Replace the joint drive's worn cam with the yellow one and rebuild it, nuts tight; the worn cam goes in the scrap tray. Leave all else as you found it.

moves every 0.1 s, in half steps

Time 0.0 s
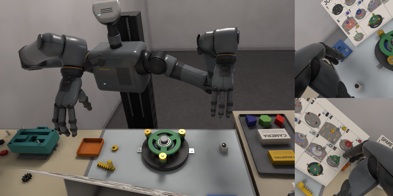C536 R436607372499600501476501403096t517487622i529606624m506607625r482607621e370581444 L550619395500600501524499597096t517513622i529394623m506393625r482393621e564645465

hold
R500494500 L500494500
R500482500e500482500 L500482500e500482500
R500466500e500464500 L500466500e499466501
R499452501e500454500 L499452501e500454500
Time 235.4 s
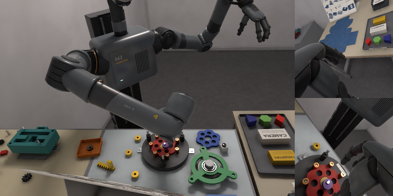C536 R501642386497600502469497595054t517491623i527584624m506540565r485568606e434569380 L609599489499600500445499583096t517513622i529394623m506393625r482393621e567625547

R543496512499532501500i501506501r499509504
R569496518499548501500i501506501r500506504
R585498522499560501500i501506501r500504504
R594498522499566501500i501506500r500504503
R595498524499570501500i501507500r500504503
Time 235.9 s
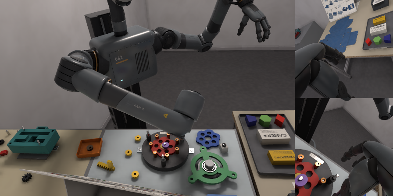C536 R520641391496600502514499599059t517491623i528593625m506540565r484579613e440570381 L609599489499600500445499583096t517513622i529394623m506393625r482393621e567625547

R595502524500572503500i501507499r500505503e532494511
R591510522501568501500i501506499r500505503e533494513
R576536517500558500500i501506499r500505503
R552564512500546500500r500505502
R527568505500530500500i501505499r500505502
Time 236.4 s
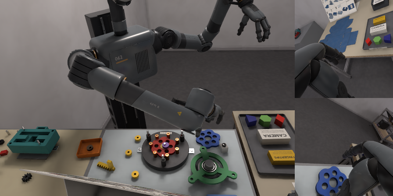C536 R541649397493600505565501576065t517491623i529605624m506540565r484587617e449572383 L609599489499600500445499583096t517513622i529394623m506393625r482393621e567625547

R508556500499516499500i501504498r500505502
R500534500r500505502
Rr500505502
Rr500505501
Rr500506501
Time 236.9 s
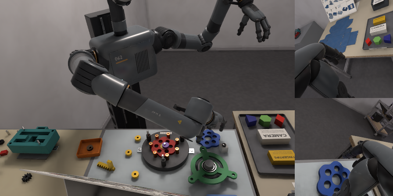C536 R542657398494600504570501571065t517491623i529605624m506540565r483595620e450575383 L609599489499600500445499583096t517513622i529394623m506393625r482393621e567625547

Rr499506501
Rr500506501
Rr500505500
hold
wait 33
R501516510500498500500
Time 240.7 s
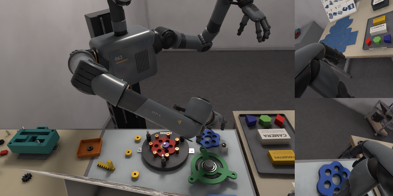C536 R542657397494600504570501571065t517491623i529605624m506540565r482604621e450575383 L609599489499600500445499583096t517513622i529394623m506393625r482393621e567625547

R502534517500494500500
R502544511
R501540501
R500526500
R499508501
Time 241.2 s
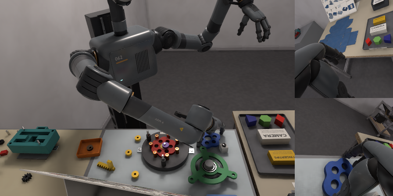C536 R543665400494600504569501573065t517491623i529605624m506540565r482604621e452581383 L609599489499600500445499583096t517513622i529394623m506393625r482393621e567625547

hold
Rt499499500
Rt499503500r500496500
Rt497509501i500501500r501492502
Rt497521503i499492503r501492502
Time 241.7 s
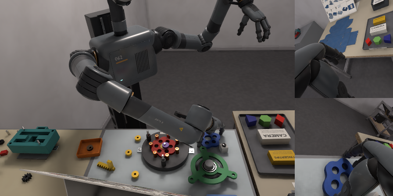C536 R543665400495600504569501573060t515496624i529605624m506540565r483600622e452581383 L609599489499600500445499583096t517513622i529394623m506393625r482393621e567625547

Rt495521501r501492501
Rt495521500i499492502r501492501
Rt496521500i499492502r501492501
Rt498521500
Rt501520500
Rt504520500
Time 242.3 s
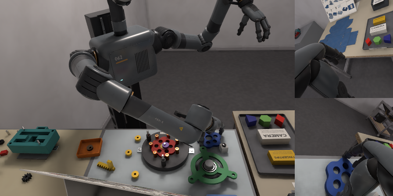C536 R542665400494600504569501573052t510503624i529602625m506540565r483600622e452581383 L609599489499600500445499583096t517513622i529394623m506393625r482393621e567625547

Rt507519501
Rt509518501r501490501
hold
hold
R499494501
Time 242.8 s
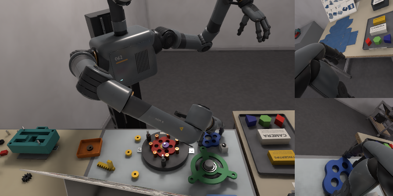C536 R543665400494600504568501573053t518502625i529603624m506540565r483598622e452581383 L609599489499600500445499583096t517513622i529394623m506393625r482393621e567625547

R500482500
R500476500
R500476500
R500486500
hold
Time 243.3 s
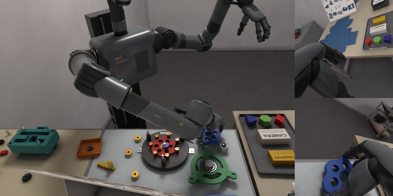C536 R543661400494600504568501573053t519503625i529603624m506540565r483597622e451578383 L609599489499600500445499583096t517513622i529394623m506393625r482393621e567625547

hold
R500472500
R497442500500502500500
R486422497500504500500
R469422493500504500500
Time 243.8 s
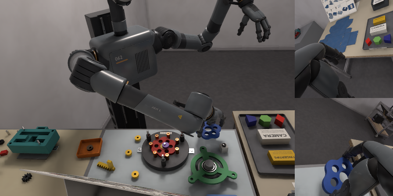C536 R541651399494600504570501572053t519503625i529603624m506540565r483597622e448572383 L609599489499600500445499583096t517513622i529394623m506393625r482393621e567625547

R444440484501506499500
R420464476503510500500
R408484471501512501500
R402496471501512501500
R402502471501512501500e409482502
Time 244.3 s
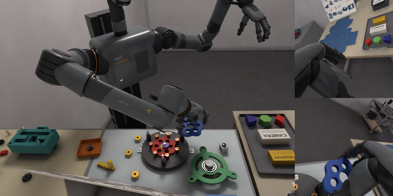C536 R521642393495600505576500565052t519503625i529603624m506540565r483597622e426563381 L609599489499600500445499583096t517513622i529394623m506393625r482393621e567625547

R403504472501512501500e412486508
R409516472500510503500
R417534476500510503500
R447548484501508501500
R479548492
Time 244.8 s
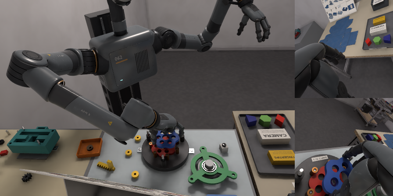C536 R499648386496600506582500557052t519503625i529603624m506540565r483597622e406564382 L609598489499600500445499583096t517513622i529394623m506393625r482393621e567625547

R496532498
hold
hold
hold
hold
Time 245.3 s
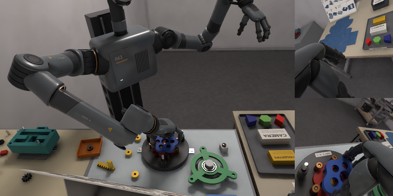C536 R499652386495600506582500557052t519503625i529603624m506540565r483597622e406565381 L609599489499600500445499583096t517513622i529394623m506393625r482393621e567625547

hold
R501508504
R501516507497500500500
R500520506
R499518501
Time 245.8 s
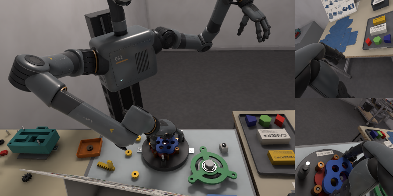C536 R499655387495600505582501557052t519503625i529603624m506540565r483597622e407566381 L609599489499600500445499583096t517513622i529394623m506393625r482393621e567625547

hold
hold
R500506500
R499504499501498501500
R499500499
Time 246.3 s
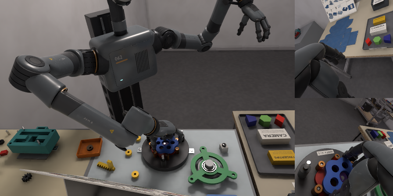C536 R499655387496600505582501558052t519503625i529603624m506540565r483597622e407567380 L609599489499600500445499583096t517513622i529394623m506393625r482393621e567625547

R499498499501498501500
R501498499500496500500
R501500499500496500500
R501502501
hold
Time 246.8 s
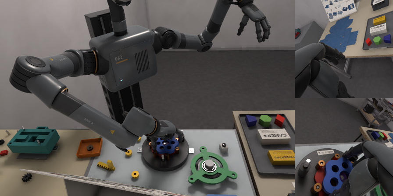C536 R499655387495600505580501560052t519503625i529603624m506540565r483597622e408567380 L609599489499600500445499583096t517513622i529394623m506393625r482393621e567625547

R500500503
R498500504
R497502503500502500500
R497500500500504500500
R497500500500504500500
